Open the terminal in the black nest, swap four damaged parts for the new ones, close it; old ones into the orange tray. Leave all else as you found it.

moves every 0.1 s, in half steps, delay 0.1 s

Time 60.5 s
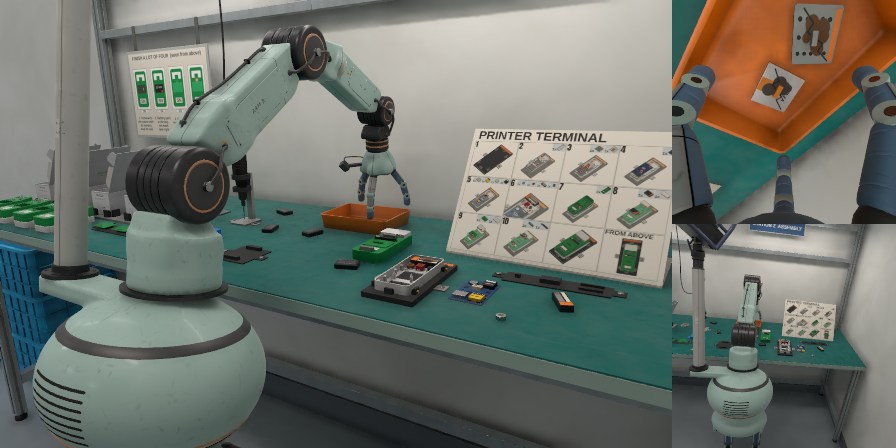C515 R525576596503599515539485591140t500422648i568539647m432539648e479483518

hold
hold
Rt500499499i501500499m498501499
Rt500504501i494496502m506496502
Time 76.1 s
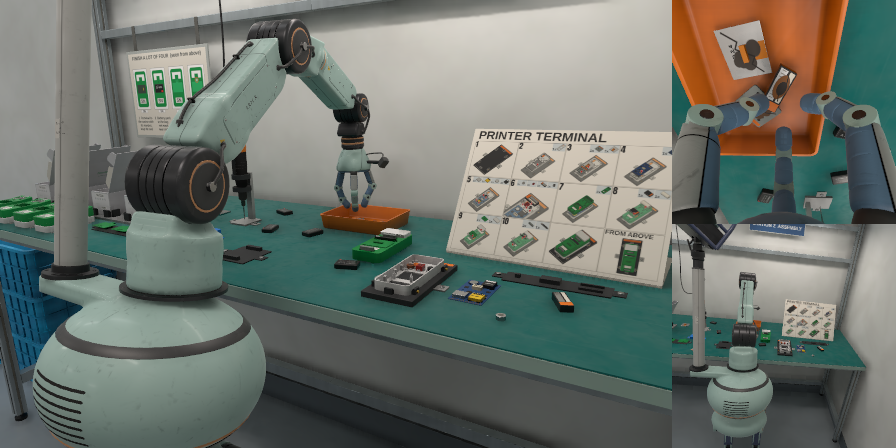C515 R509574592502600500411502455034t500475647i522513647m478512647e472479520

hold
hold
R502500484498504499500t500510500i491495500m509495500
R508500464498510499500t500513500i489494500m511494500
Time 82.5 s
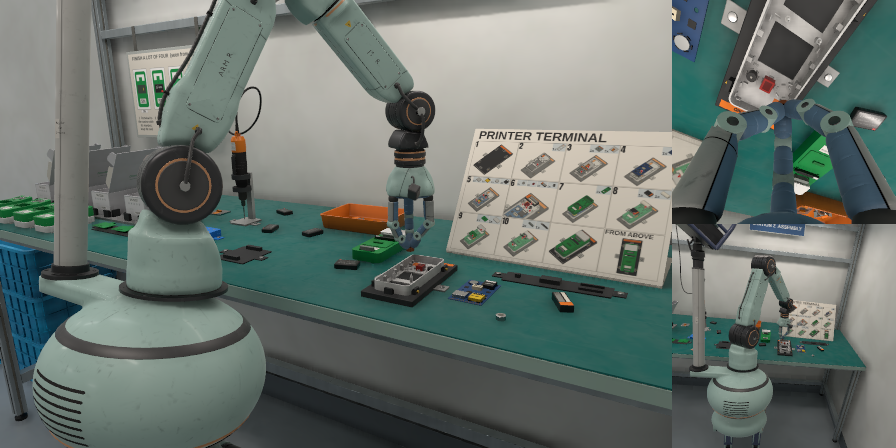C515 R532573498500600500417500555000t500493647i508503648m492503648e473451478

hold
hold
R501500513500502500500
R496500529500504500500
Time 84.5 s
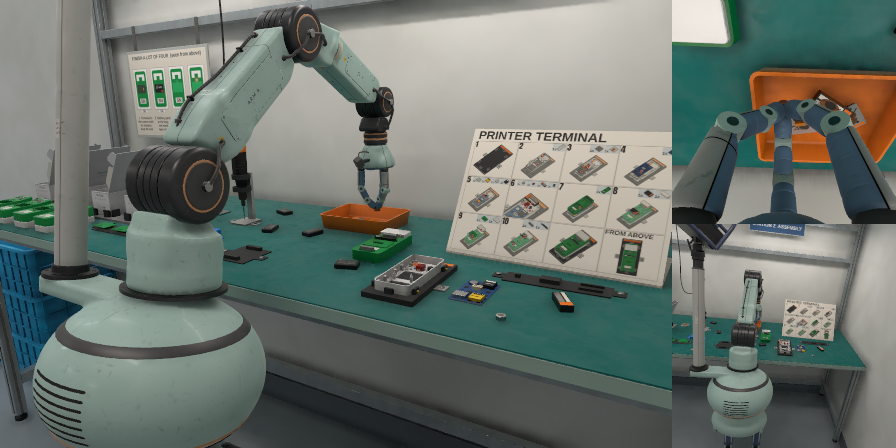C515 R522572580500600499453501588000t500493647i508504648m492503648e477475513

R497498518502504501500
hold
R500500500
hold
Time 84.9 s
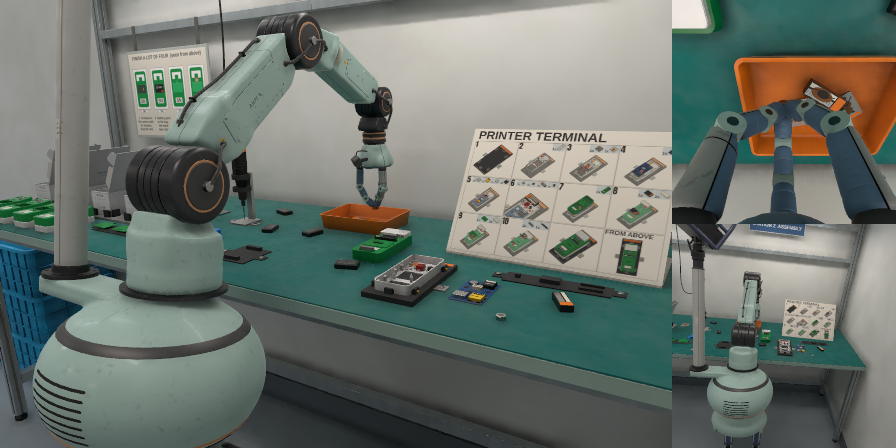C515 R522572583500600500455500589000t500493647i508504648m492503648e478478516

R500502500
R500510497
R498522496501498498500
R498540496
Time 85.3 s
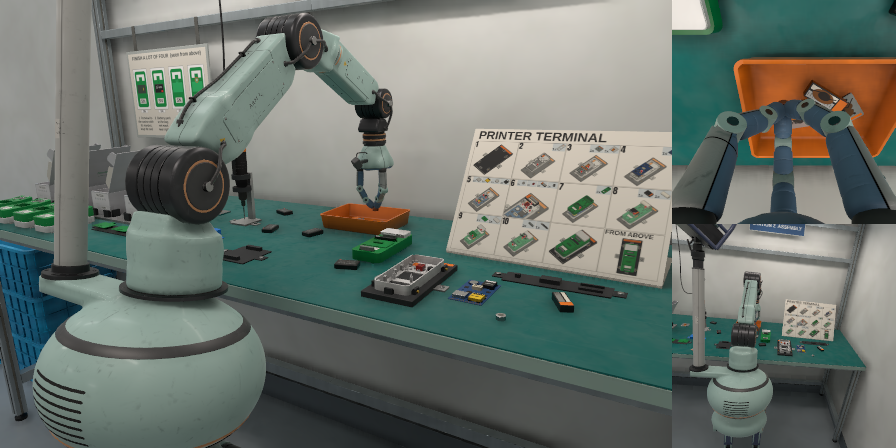C515 R522573583500600500455500589000t500493647i508504648m492503648e478478516

R497550498
R500548500
R500540500
R500526500
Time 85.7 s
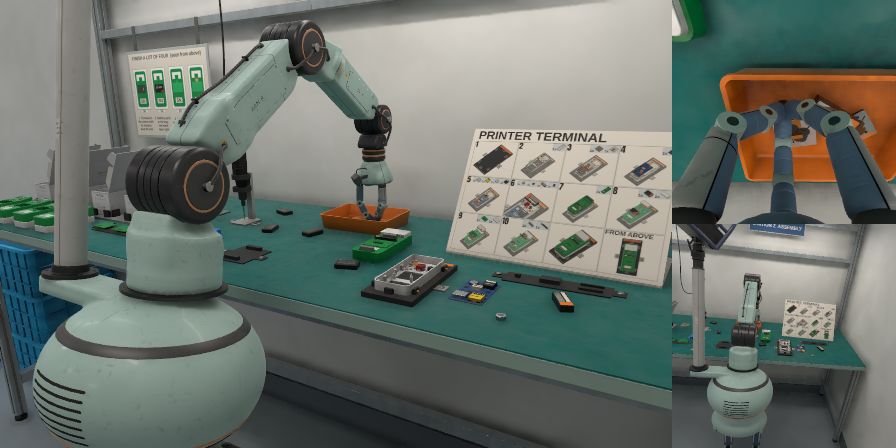C515 R521583582500600500455500589000t500493647i508504648m492503648e479481517

R500514500
hold
R500506500
hold
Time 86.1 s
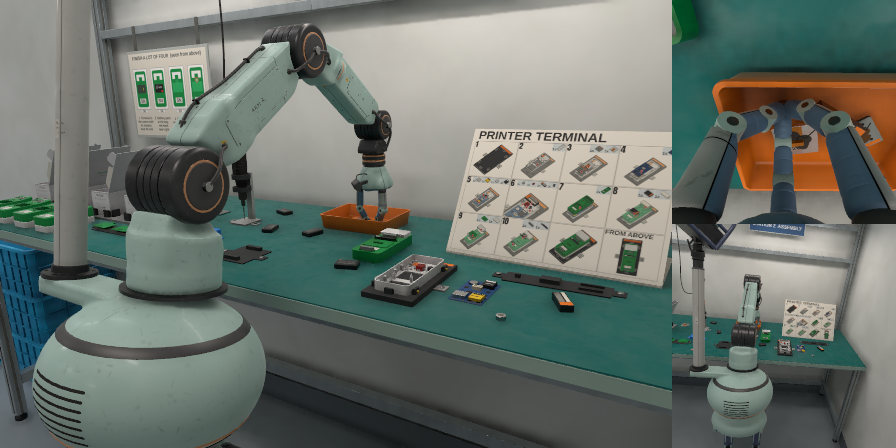C515 R522585583501600501455500589000t500493647i508503648m492503648e479482518

hold
R500500500
hold
hold
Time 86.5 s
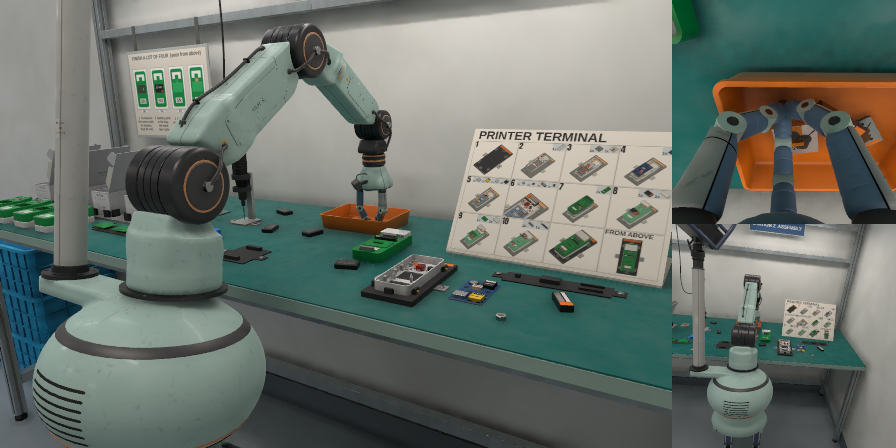C515 R522585583501600501455500589000t500493647i508504648m492503648e479482518

hold
Rt500513493i481491488m519491488
Rt500505496i490495493m510495493
Rt500495498i501502497m498502497
Rt500489500i507505499m493506499
Rt500489501i508506500m491507500
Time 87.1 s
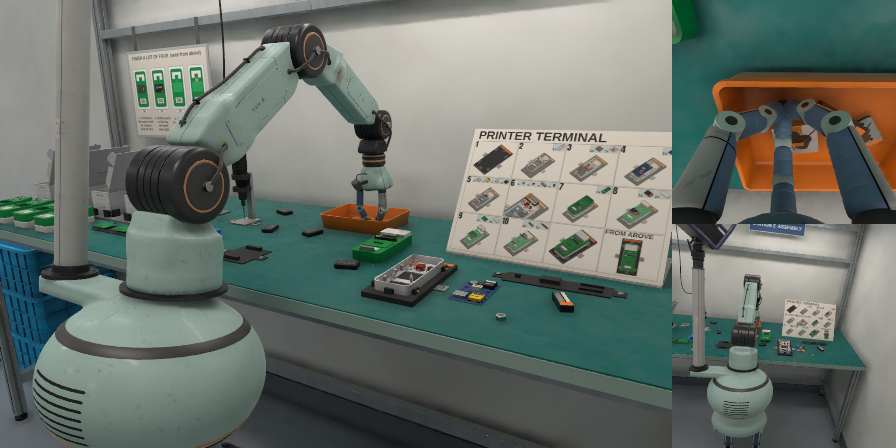C515 R522585583501600500455500589001t500492646i508504647m492503647e479482518

Rt500492501m493505501
Rt500498500
Ri501501500
hold
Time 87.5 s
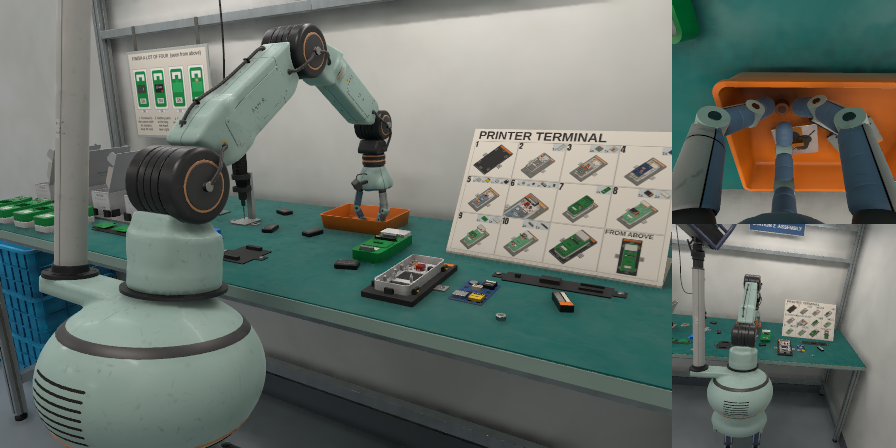C515 R522585583501600500455500589021t500482647i516509647m484509646e479482518

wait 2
R500496500
R500486500
R501470498
R503458485500502500500
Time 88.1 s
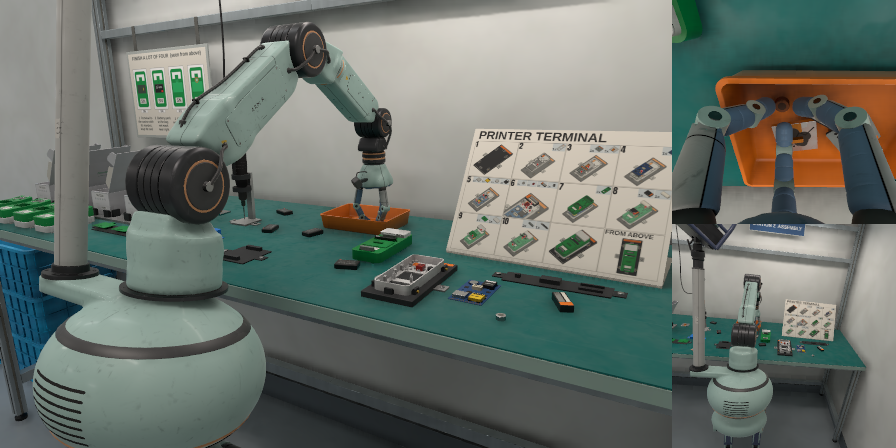C515 R522583582501600500455500589021t500482647i516509646m484509646e479481518

R512454452500506500500
R522462417499508502500
R530478396499510502500
R534492387500512500500
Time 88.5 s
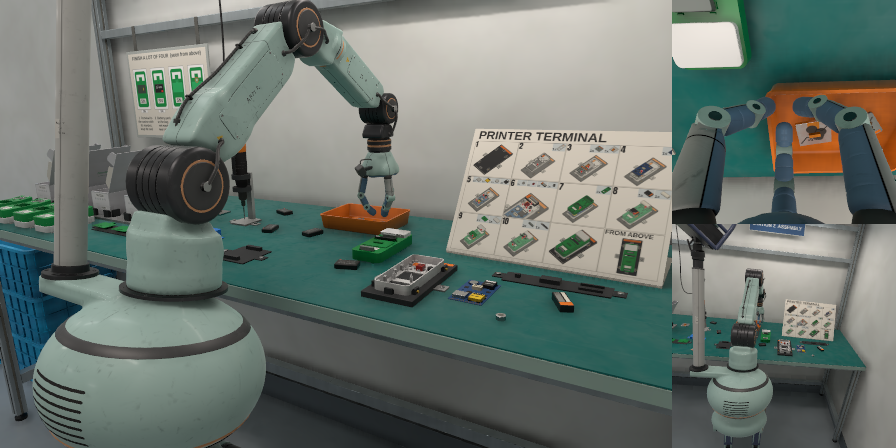C515 R525575570500600501459499591021t500482647i516509646m484509646e478472510

R535498382500514500500
R532498383497514500500
R532500383497514500500
R533500381497514500500
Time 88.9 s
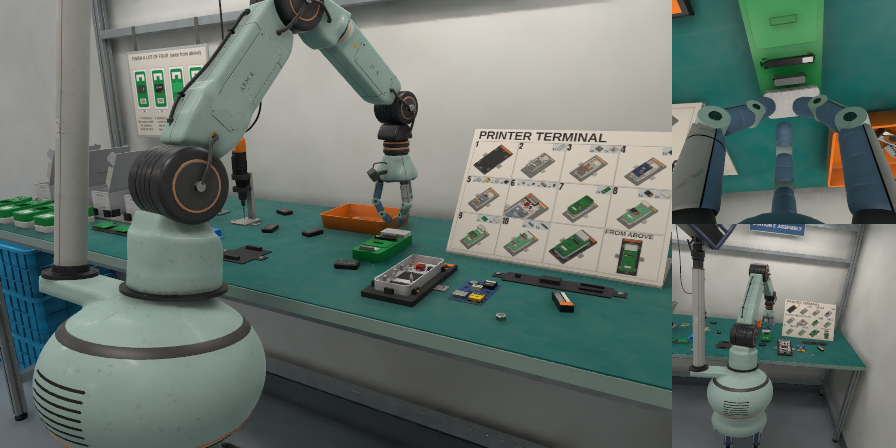C515 R533574544500600501468499595021t500482647i516509646m484509646e479463498

R534500384497512500500
R534500384498512499500
R532500383498514499500
R534498384497512500500
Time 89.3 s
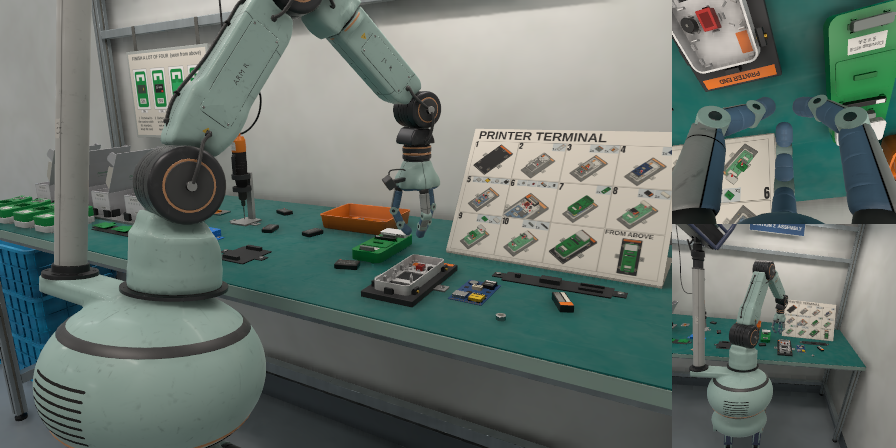C515 R540574518500600501478499598021t500482647i516509646m484509646e480458487

R534500384499512502500
R532500383499514502500
R532500383498514499500
R534500384498512499500
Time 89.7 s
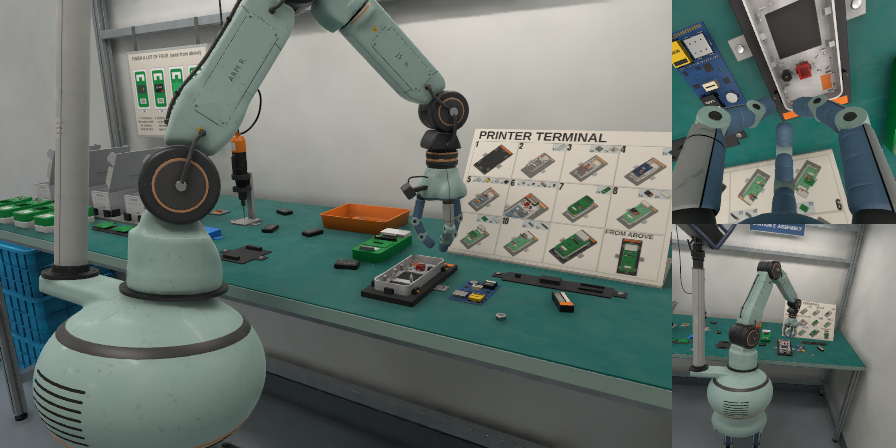C515 R548574492499600501488499599021t500482647i516509646m484509646e482456478

R534500384497512500500
R534502384497512500500
R534502384497514500500
R531504387498514499500
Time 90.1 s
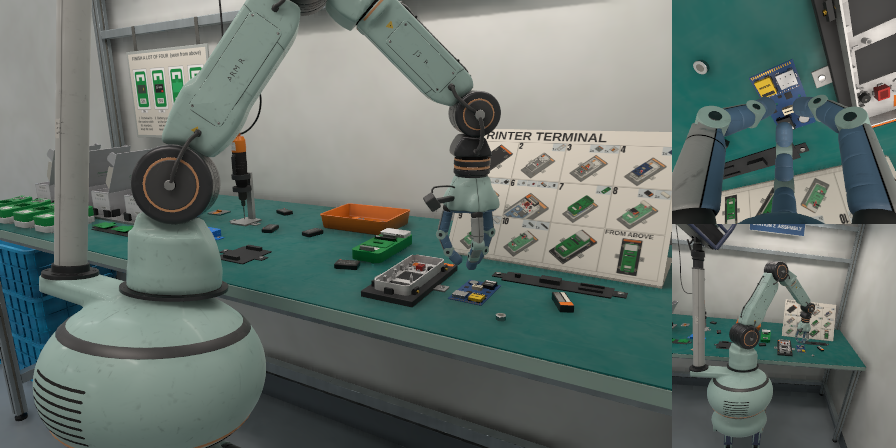C515 R555574466499600501498499600021t500482647i516509646m484509646e487456469

R528512399498512499500
R522518420498508499500
R514524449497506500500
R507522476
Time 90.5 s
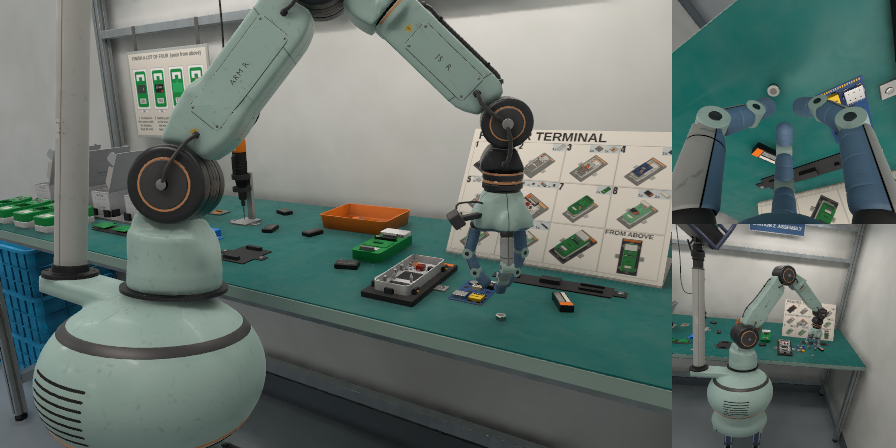C515 R561577446499600501506499600021t500482647i516509646m484509646e494460460

R503512492
R501502498
hold
R500500500
R500504500
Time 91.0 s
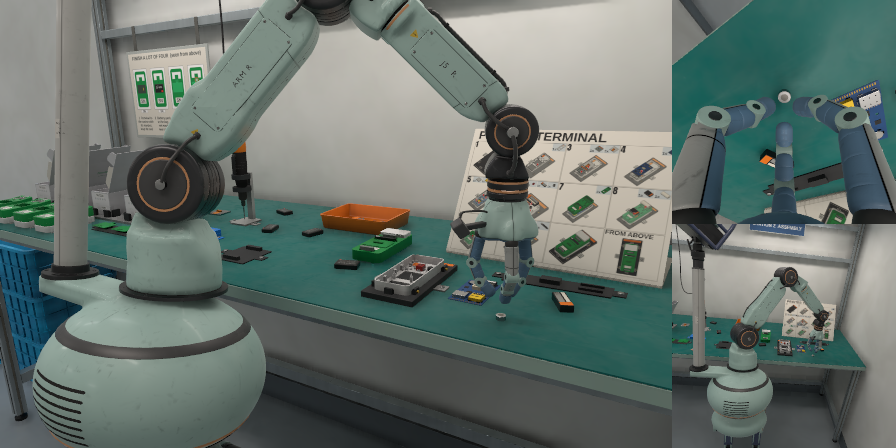C515 R561579444499600500506500600021t500482647i516509646m484509646e496462459

R500516500
R500528503500500497500
R500536503
R500534500
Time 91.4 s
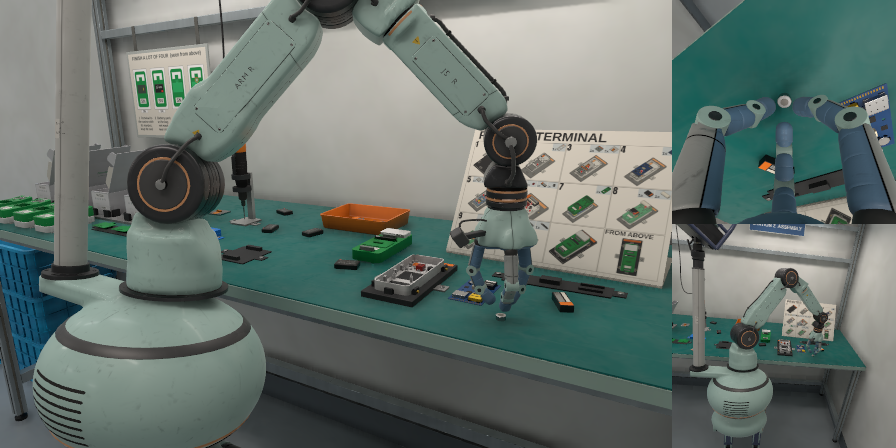C515 R561584444500600500506500600021t500482647i516509646m484509646e498463459

R500524500
R500514500
R502510501
R502508501
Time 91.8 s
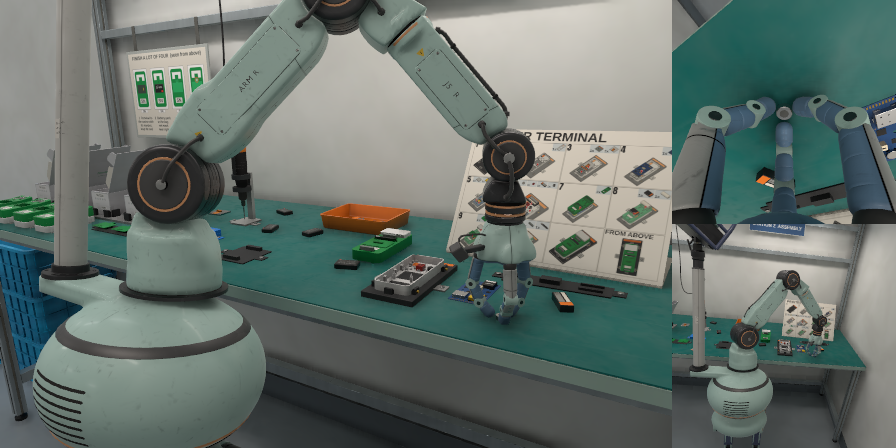C515 R561588444500600500506500600020t500482646i516509646m484509646e500465459

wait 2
R500500500m500500501
R500494500
R500494500
hold
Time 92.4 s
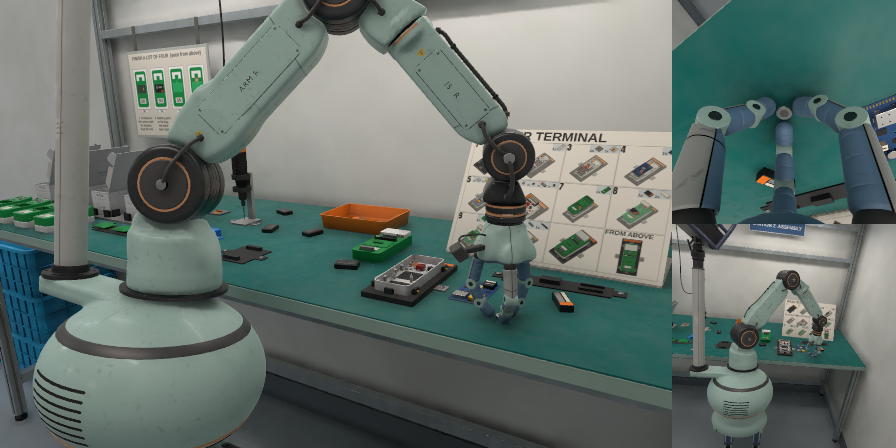C515 R562588444500600499506501600021t500482646i516509646m484509647e500465459

Rm500500499
hold
Rt500505500i496498500m505497499
R500498500m504498500
Rt500505500i496498500m504498500
Rt500505500i496497500m504498500
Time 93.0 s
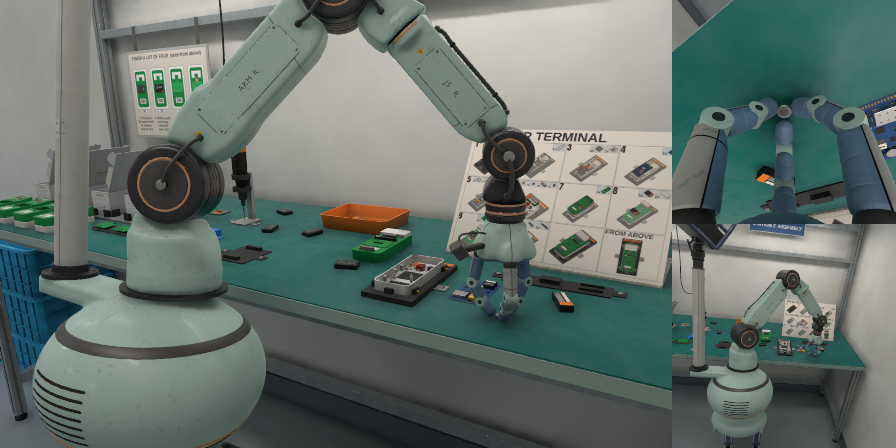C515 R561588444500600500506500600014t500485647i514508647m487508646e500465459

Rt500505500i496497500m504497500
Rt500505500i496497500
Rt500502499i497498499m502498499
Rt500505496i492496495m507496495
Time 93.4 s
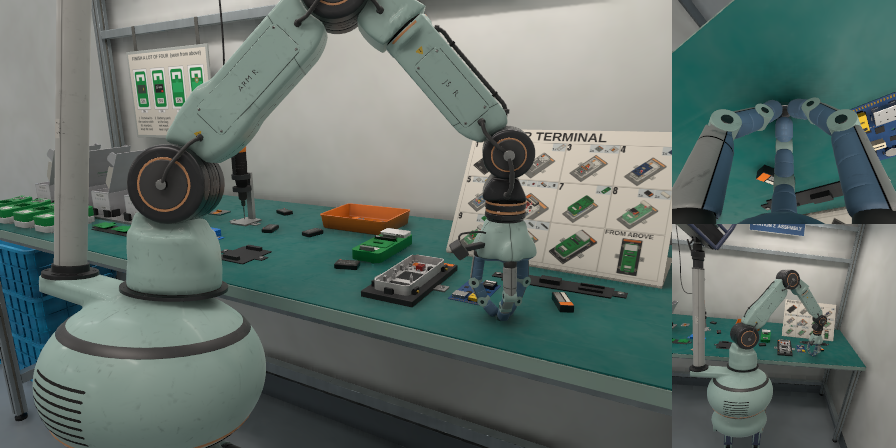C515 R561587444500600500506500600007t500489647i511506647m490506647e500465459

Rt500505497
Rt500506498i492496496m507496497
Rt500505498i492496496m508496496
R500502500t500506498i491495496m509495496
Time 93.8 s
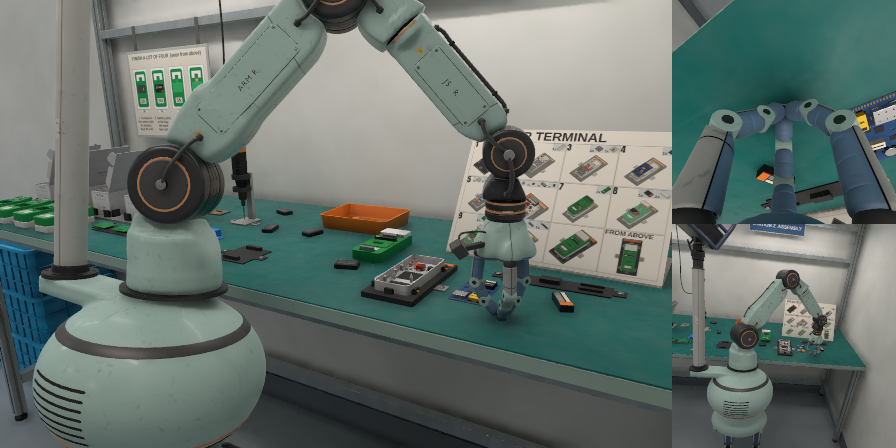C515 R562587444500600499506500600002t500492645i508505646m492505645e500465459

Rt500507497i490494495m510494495
Ri489494494m511494494
Rt500508496i488493493m512493493
Rt500509495i487492492m513493492
Rt500510494i486492491m514492491
Rt500511494i485491490m515492490
hold
R500498500
R500492500
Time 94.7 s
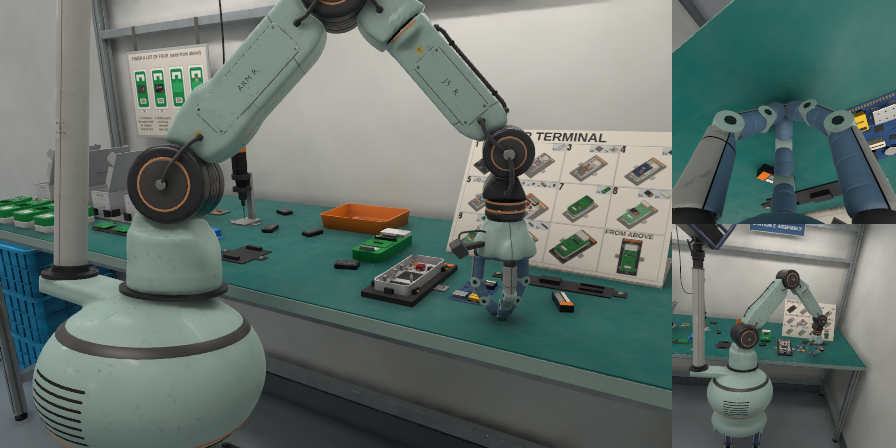C515 R562587444501600500506500600001t500493646i508505646m492504646e500465459

R500482500
R500470500
R500452500
R500440500
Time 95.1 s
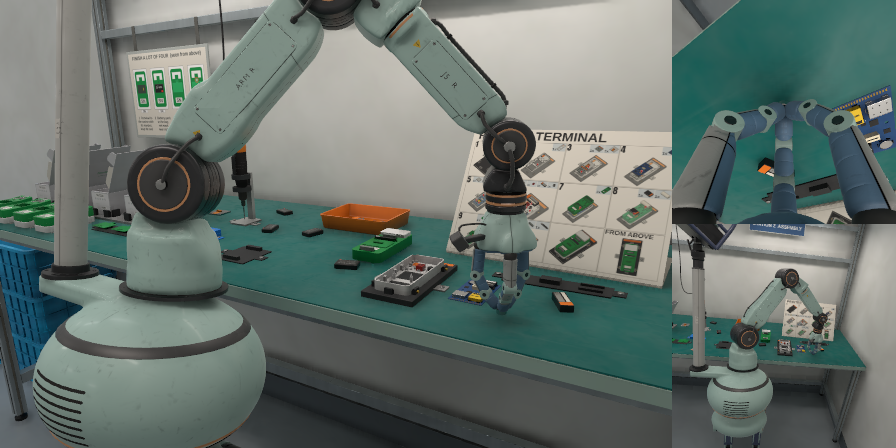C515 R562583444500600500506500600001t500493646i508505646m492504646e498463459

R500446500
R500464500
R500482500
R500494500
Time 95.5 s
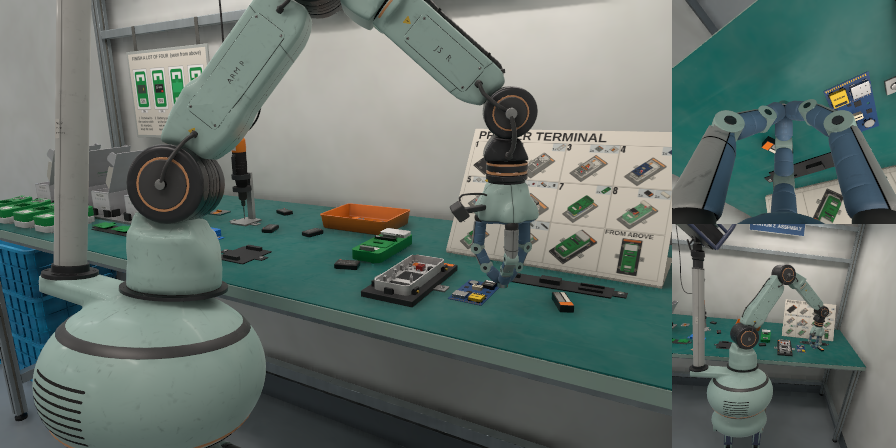C515 R561572444501600499506500600001t500493646i508505646m492504646e492459459

hold
hold
R494500513500492500500
R485500528500484500500
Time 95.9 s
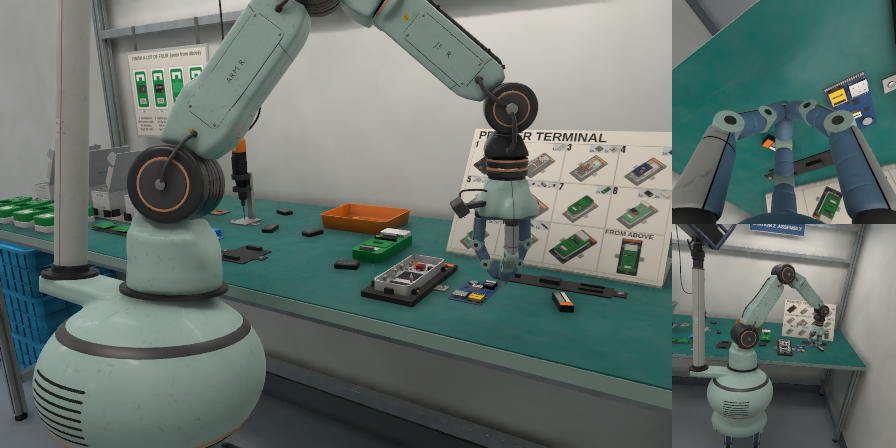C515 R561571444500600499506500600001t500493646i508505646m492504646e492458459

R474500550500474500500
R465502570500462500500
R456500586502452501500
R449500596500446503500
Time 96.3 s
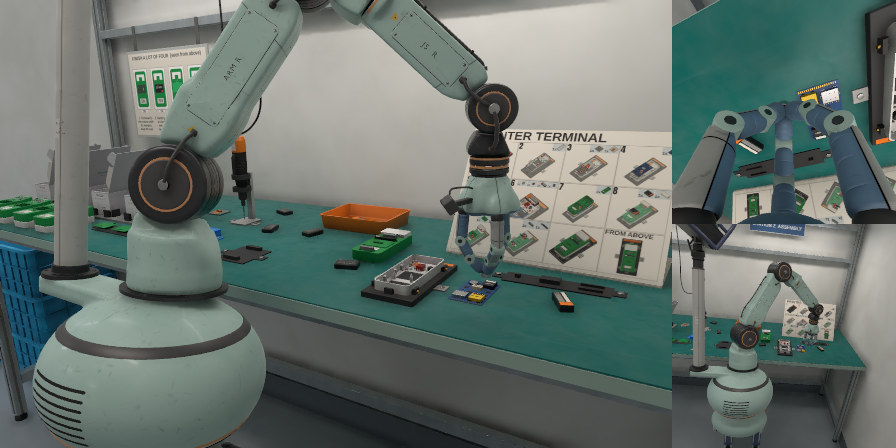C515 R556571455501600499486501599001t500493646i508505646m492504646e487456464

R445500601499444502500
R445500601500442500500
R447502602502442501500
R449506599502446501500
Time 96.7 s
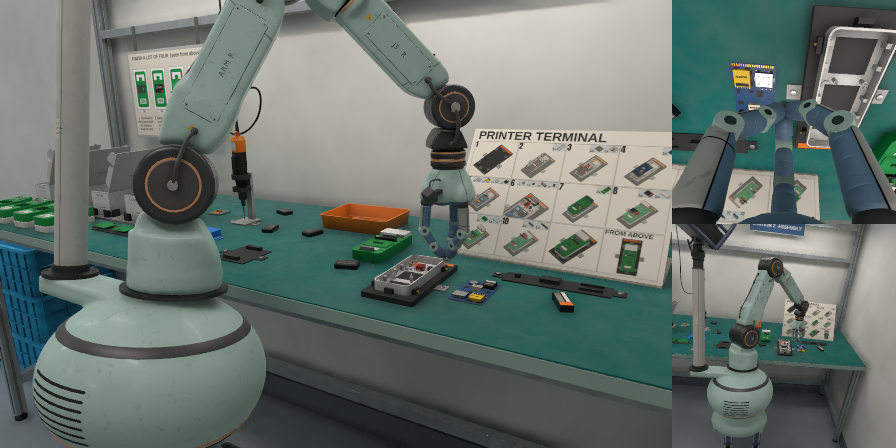C515 R544571477501600499446501584001t500493646i508505646m492504646e478452472

R455514588502452501500
R462522571502460501500
R476528544502474501500
R492526519502490501500
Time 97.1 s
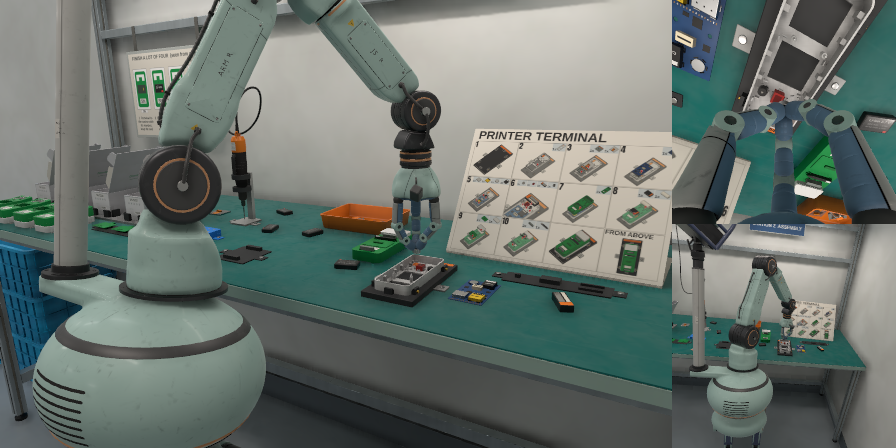C515 R534574496501600499419501559001t500493646i508505646m492504646e474451478

R499516504502498501500
hold
hold
hold
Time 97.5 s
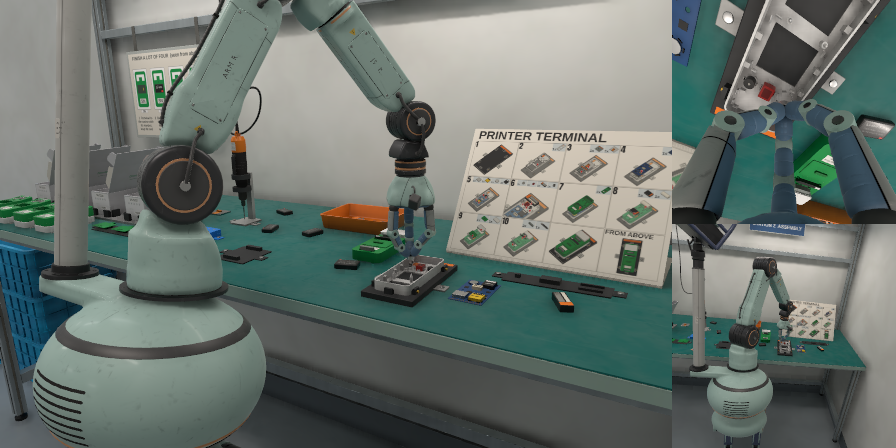C515 R533578498500600500416500555001t500493646i508505646m492504646e476453479

R500502500
R500506500
R499508502
R499510502
R500510500
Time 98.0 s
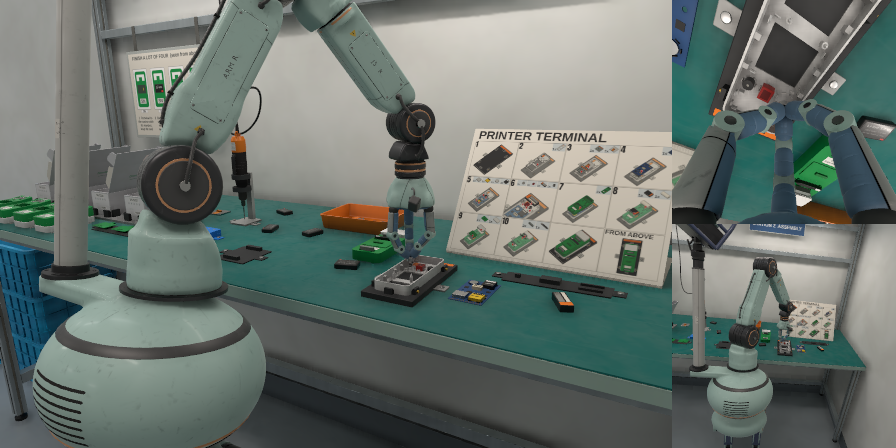C515 R532579498500600500416500555001t500493646i508505646m492504646e476453480

R500508500
R500508500
R500510500
R500510500
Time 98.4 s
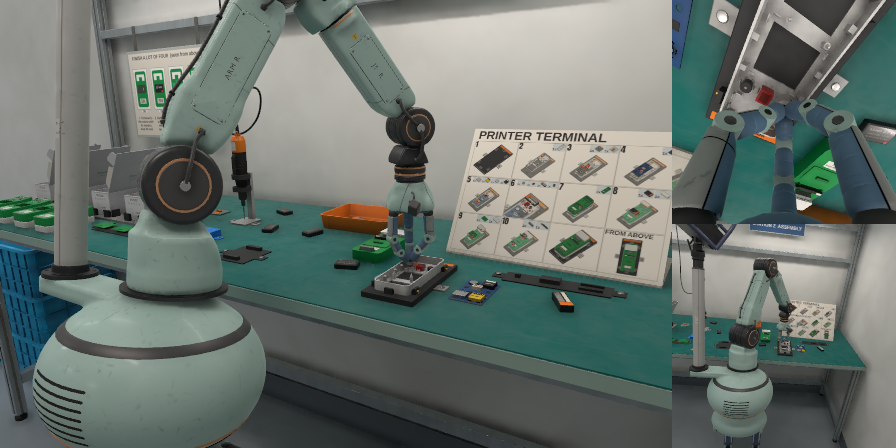C515 R532581498500600500416500555001t500493646i508505646m492504646e478454480

R500510500
R500506500
hold
hold
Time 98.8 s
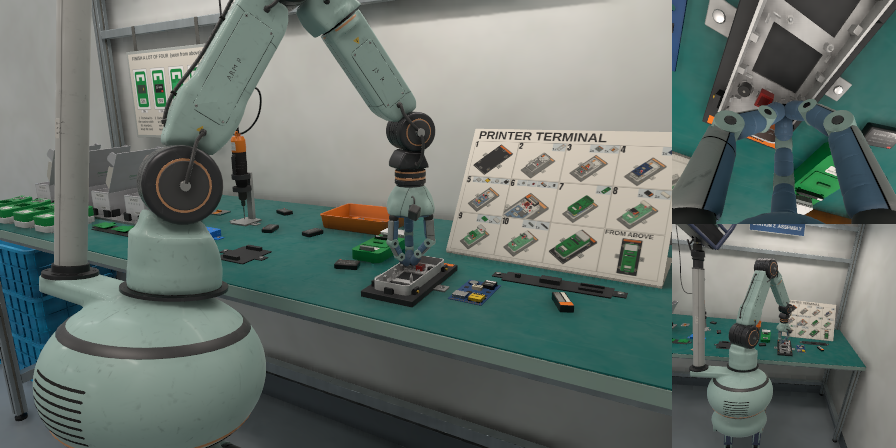C515 R533583498500600500416500555001t500493646i508504646m492504646e479455481

Rt500495499i503502500m497502500
Ri504502500m496502500
hold
Rt500497501i504503501m496503501
Rt500500501i504504502m496504502
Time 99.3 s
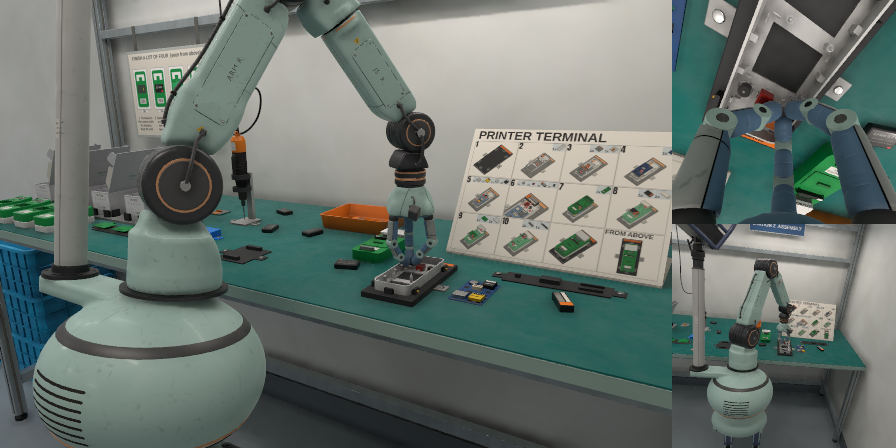C515 R532583498500600500416500555006t500489645i510504645m491504645e479455481

R499502502t500501502i503505503m497504503
hold
hold
Rt500499499i498501500m502500500
Ri497501500m503500500
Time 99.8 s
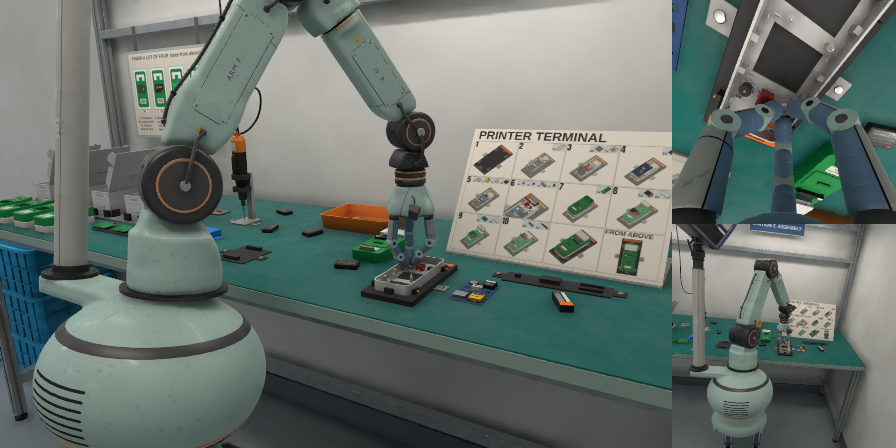C515 R533583498500600500416500555006t500490646i511505646m490505646e479455481

Rt500498499i496501500
Rt500499500i496502500m503502499
Ri498502500m501502499
R500496500t500500501i500501500m500501500
R500490500t500499500i502501500m498500501
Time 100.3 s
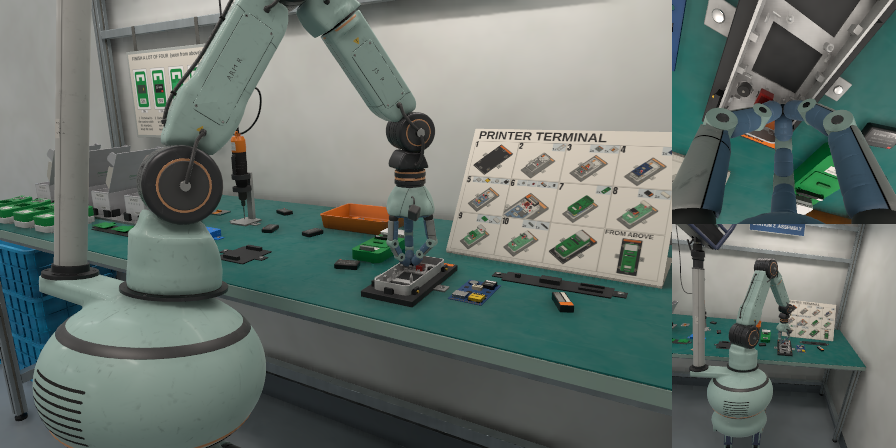C515 R532583498500600500416500555003t500489645i508504646m492504645e479455481

R500482500t500501500m498500501
R500476500t500500501i503501500m497501500
R500472500m498502500
R500474500t500499500i501501500
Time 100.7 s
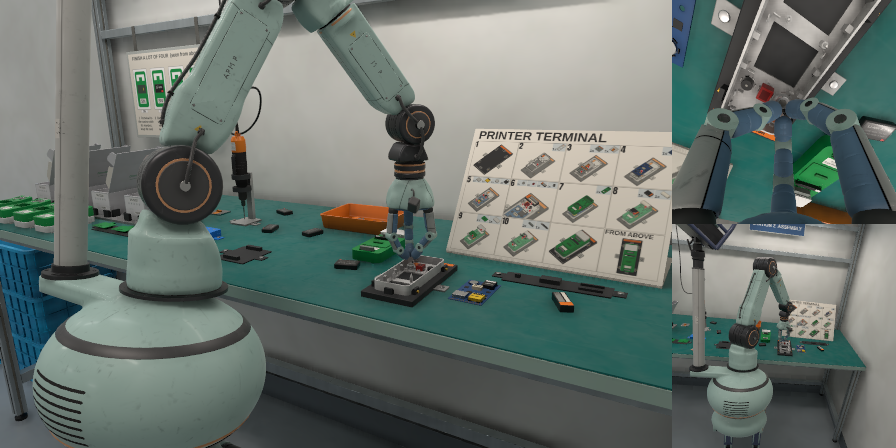C515 R532579498500600500416500555007t500489646i510505646m490505646e477453480

R500486500t500499500
Ri500501500
hold
Rt500499500
R500498500502502501500t500493500i506503500m494504500
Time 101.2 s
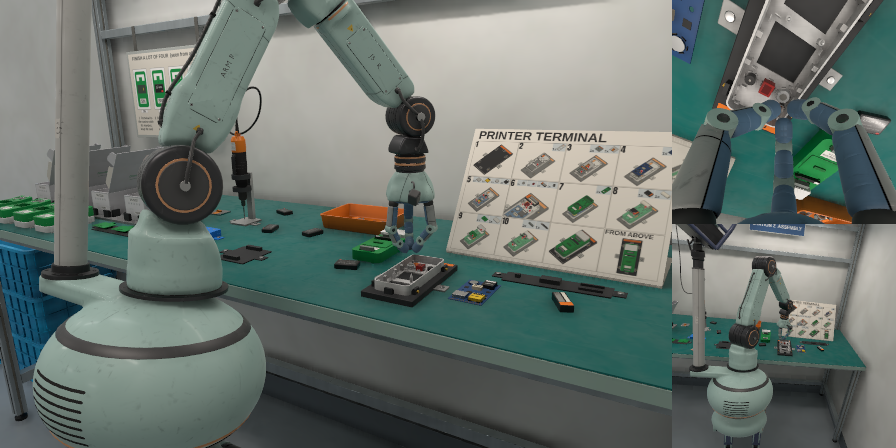C515 R532576498500600500416500555009t500488646i511506646m489506646e475452479

R506494495502510501500t500489500i509506500m491506500
R516490487500522500500
R532490476500540500500
R546492466500558500500
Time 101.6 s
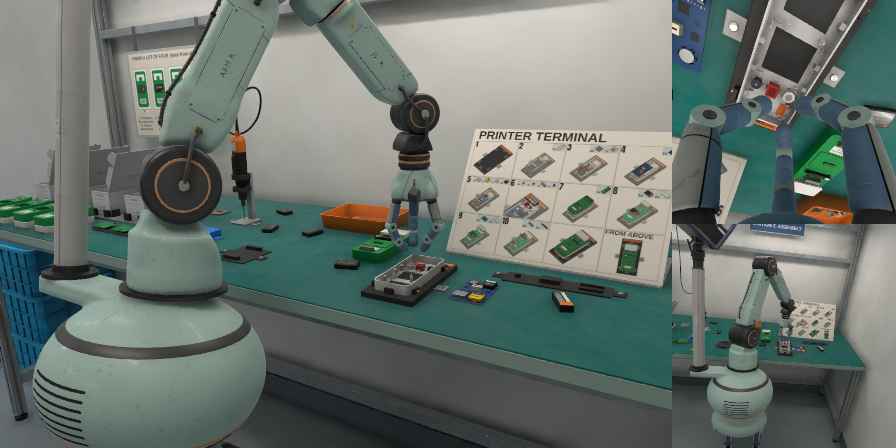C515 R535574497500600500424499565028t500477646i519511646m481511646e475452478

R559494459500574500500
R565496453498584499500
R569498451498588499500
R569500451500588500500
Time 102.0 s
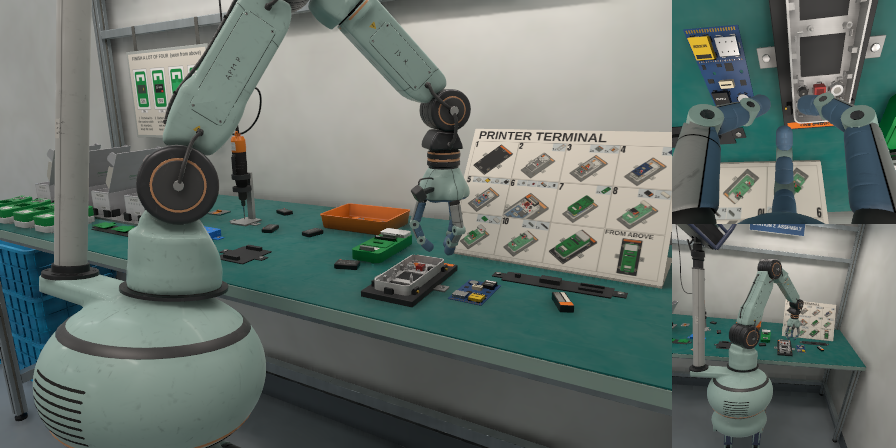C515 R548573487500600500472500596031t500477646i520512646m480512646e481455476

R568500450500588500500
R569500451498588499500
R568500453500588497500
R566502452501590498500
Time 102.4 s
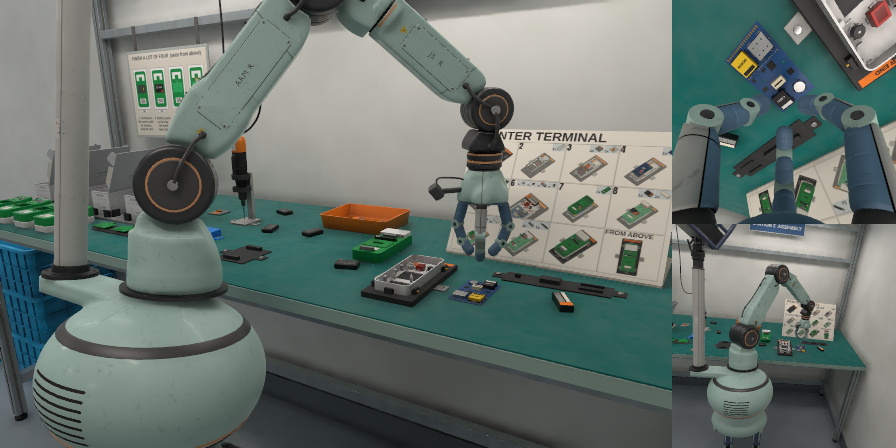C515 R564573477500600500539500592031t500477646i520512646m480512646e492460472

R568502450500590500500
R569500451498588499500
R569502451498588499500
R566504452501586498500
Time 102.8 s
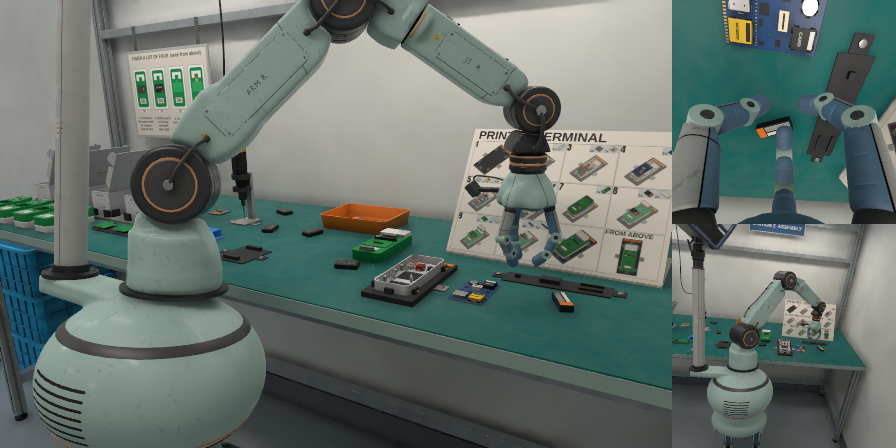C515 R579573466500600500588500547031t500477646i520512646m480512646e502468467

R561508455501578498500
R550512464498566499500
R535516476498548499500
R520516485500528497500
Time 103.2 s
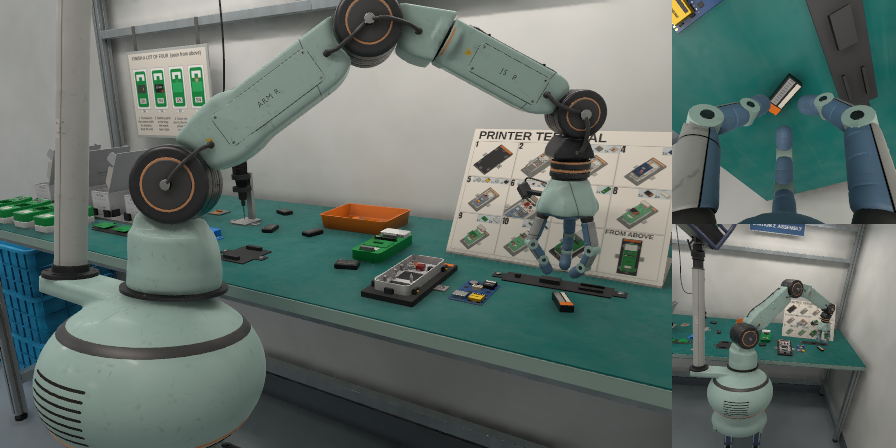C515 R591575457499600500600501493031t500477646i520512646m480512646e511478462

R509510491
R502502497500504500500
R500500500500500500500
hold
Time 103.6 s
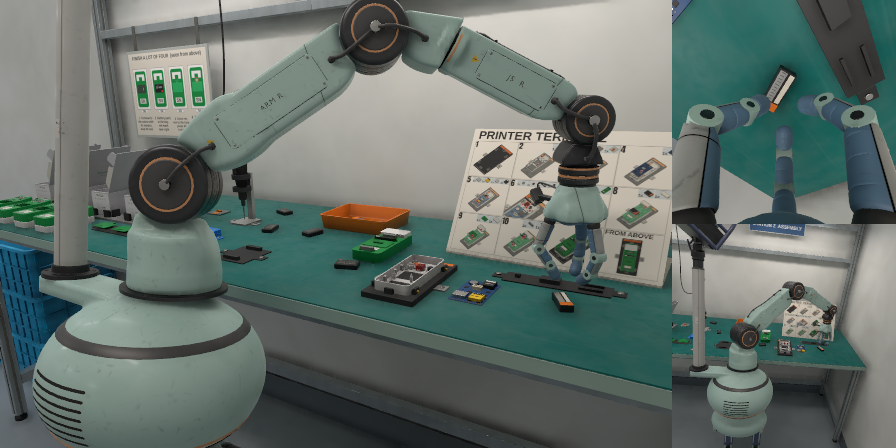C515 R593577455500600500599500484031t500477646i520512646m480512646e513481460

R499502502
R500512500
R503522500
R503530500
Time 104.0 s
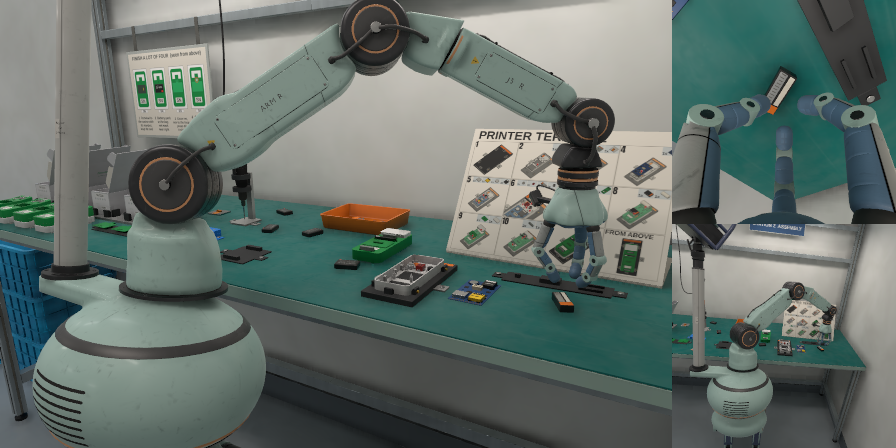C515 R593579455500600500599500484031t500477646i520512646m480512646e514481460

R502534501
R500526500
R500516500
R500508500
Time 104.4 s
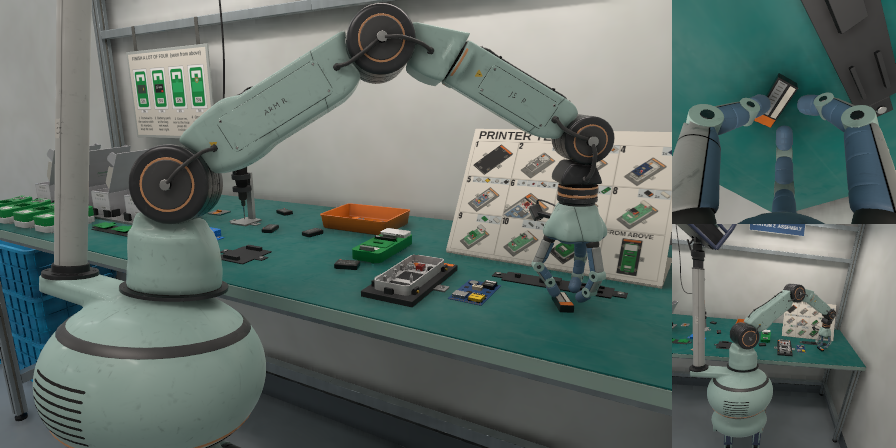C515 R594585455500600500599500484031t500477646i520512646m480512646e516484460

R500508500
hold
hold
Rt500504500i497497500m503498500
hold
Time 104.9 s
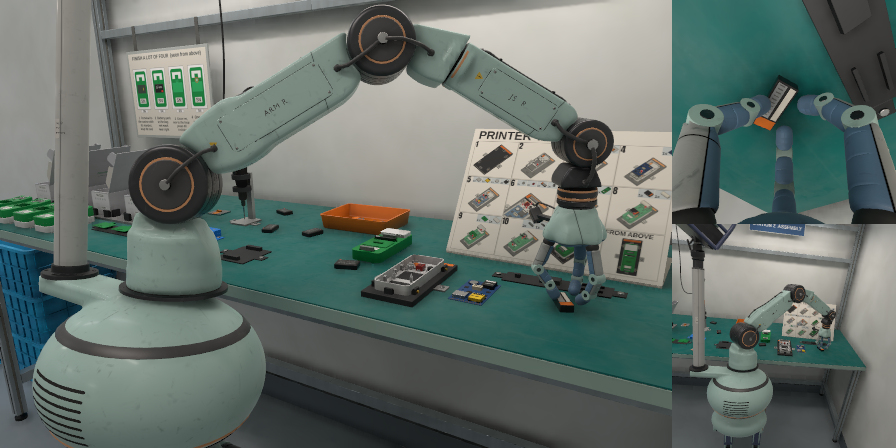C515 R594586455500600500599500484030t500477646i520512646m480512646e516485460

Ri497498500
Rt500504500i496498500m503498500
Rt500504500i496498500m503498500
Rt500501500i496498500m503498500
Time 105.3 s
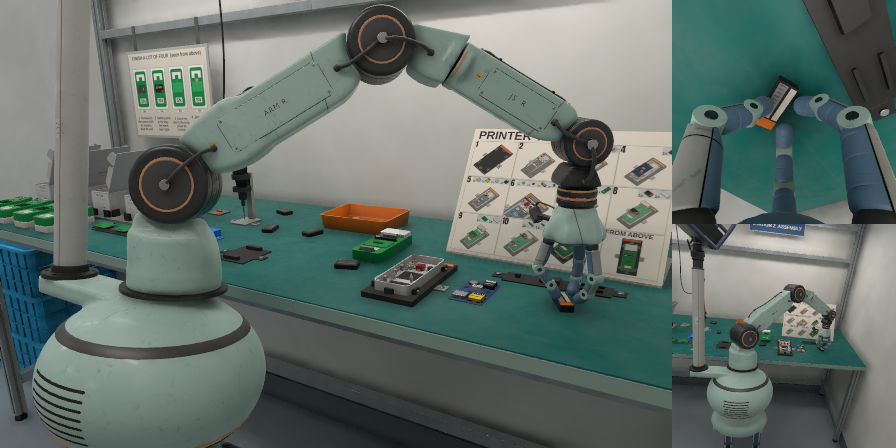C515 R593586455500600500599500484023t500480646i517510646m483510646e516485460

Rt500499500i496498500m504498500
Ri496498500m504498500
Ri496498500m504498500
Ri496498500m504498500
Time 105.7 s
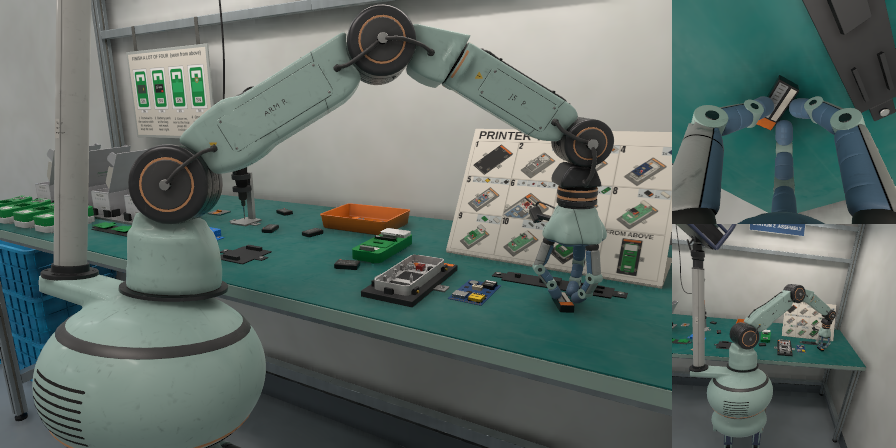C515 R594586455500600500599500484017t500480646i512507646m487508646e516485460

Ri496498500m504497500
Ri496497500m504497500
Rt500499501i496497500m504497500
Ri495497500m499500500
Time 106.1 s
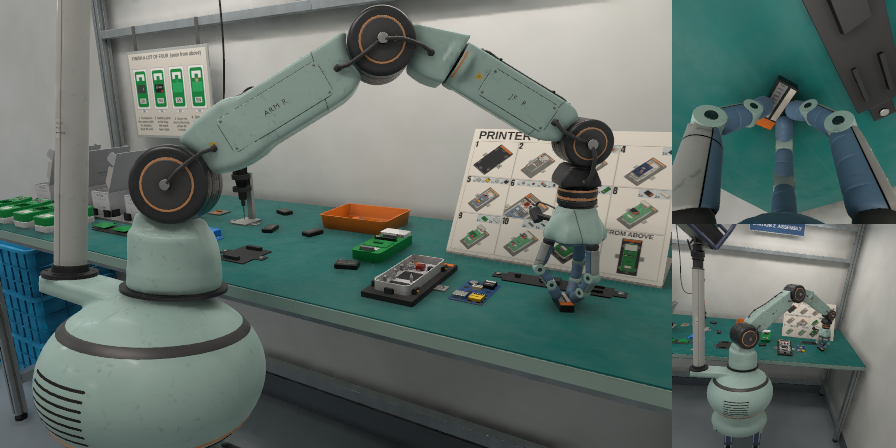C515 R594586455500600500599500484011t500480646i508505647m491505647e516485460

Rt500503499i496497497m504497497
Rt500507497i492494493m508495494
Rt500510496i489492491m513493492
hold
hold
